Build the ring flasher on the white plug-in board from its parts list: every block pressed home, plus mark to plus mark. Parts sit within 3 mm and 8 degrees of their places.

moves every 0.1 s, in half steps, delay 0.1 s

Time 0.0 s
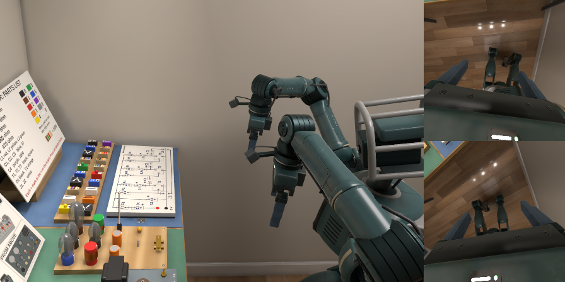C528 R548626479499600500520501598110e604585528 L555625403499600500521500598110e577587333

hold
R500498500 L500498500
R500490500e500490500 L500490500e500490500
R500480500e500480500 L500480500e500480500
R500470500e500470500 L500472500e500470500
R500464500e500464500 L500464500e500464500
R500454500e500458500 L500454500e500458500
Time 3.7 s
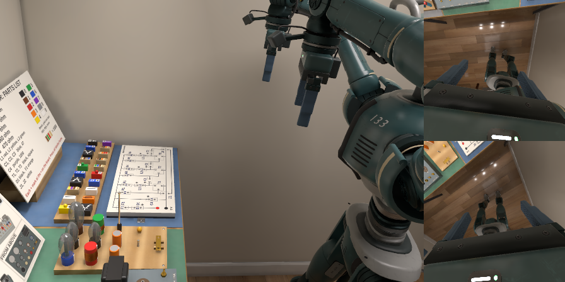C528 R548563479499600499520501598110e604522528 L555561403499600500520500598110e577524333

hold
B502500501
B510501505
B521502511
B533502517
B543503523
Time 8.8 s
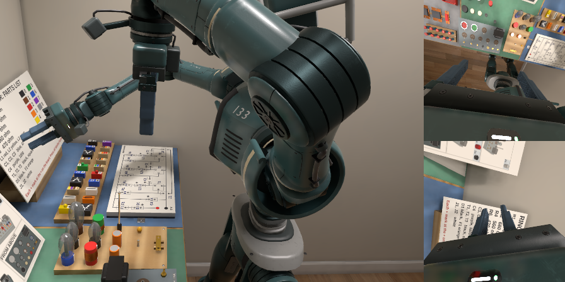C528 R386622446422547459468413462028e472579528 L480561376499600500489500599110e523523317

R497564540457586440500
R506562539458588442500
R517562537462590444500
R527560535462592444500
R537558528464592445500e483516466
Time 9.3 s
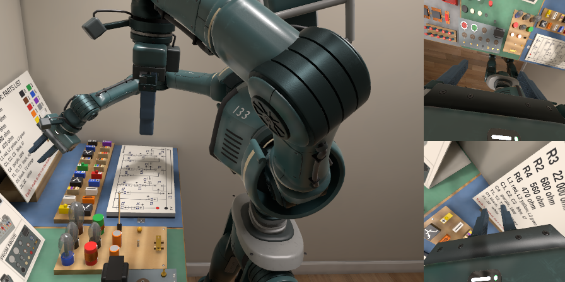C528 R387639456437578493427444539028e466586520 L480561376499600500489500599110e523523317

R543554522468590447500e484512468
R551554512473588446500
R558554501477582446500
R566554484481574448500
R564550473487560454500
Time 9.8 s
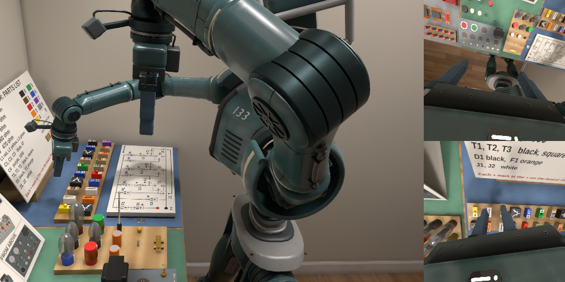C528 R402655458486599502473494596028e462593510 L480561376499600500489500599110e523524317

R543532477492536469500
R515512490
hold
hold
R499528506501500502500
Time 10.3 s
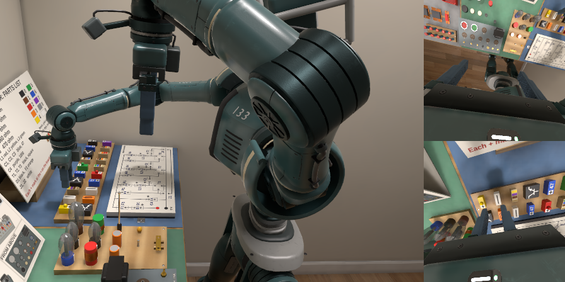C528 R407659455500600500488500599028e462596506 L480561376499600500489500599110e523524317

R498554511
R499564513
R498558511
R500554507499500503500
R501546502e503514493
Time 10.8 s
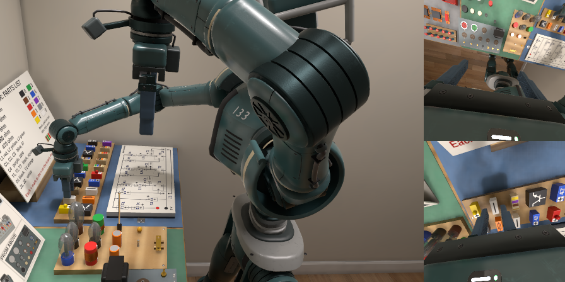C528 R407672458500600500488500599028e463601505 L480561376499600500489500599110e523524317

R500532500
R500518500500500500472
hold
hold
hold
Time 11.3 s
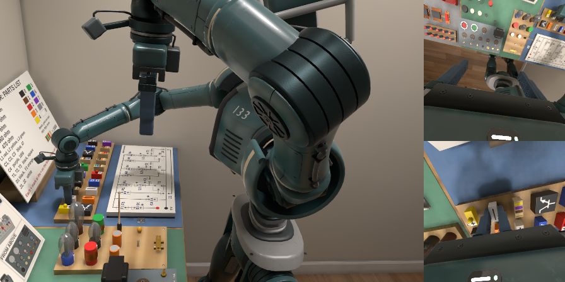C528 R407678458499600500488500599015e464604504 L480561376499600500489500599110e523524317

R500494500
R500468500
R503436501
R520416506
R544416512
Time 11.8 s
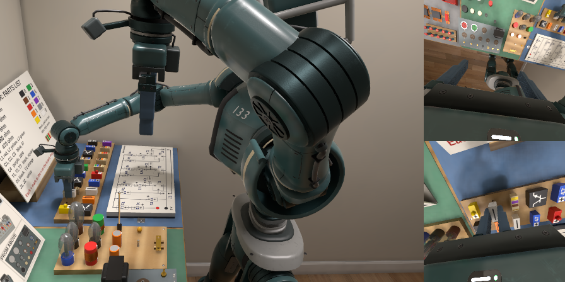C528 R408669458498600500488500599015e463601506 L480561376499600500489500599110e523524317

R577444524
R607472533e544482586
R624494537e554488587
R628500536e558492579
R627502535e560492571
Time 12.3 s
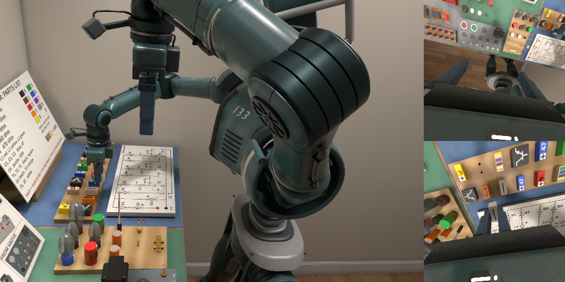C528 R435659466498600500488500599015e475595530 L480561376499600500489500599110e523524317

R625502536
R626502538
R626502538
R625504536
R616508532501500497500
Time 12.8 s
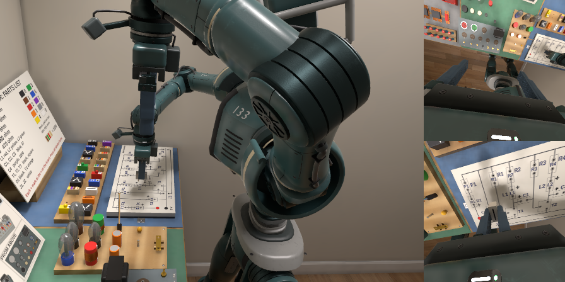C528 R464659475498600500488500599015e489593543 L480561376499600500489500599110e523524317

R594526525
R566544517
R533550510
R511546502
R502528499
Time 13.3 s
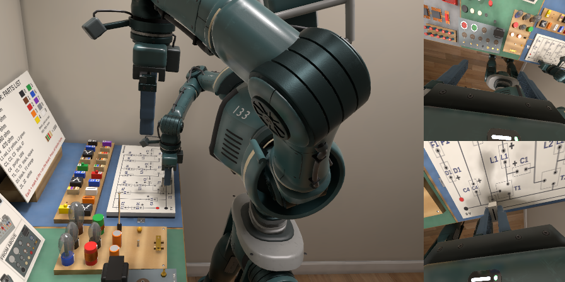C528 R482668480499600500488500599015e501593550 L480561376499600500489500599110e523524317

hold
R500500500
hold
R500502500
R499508498
R501514497
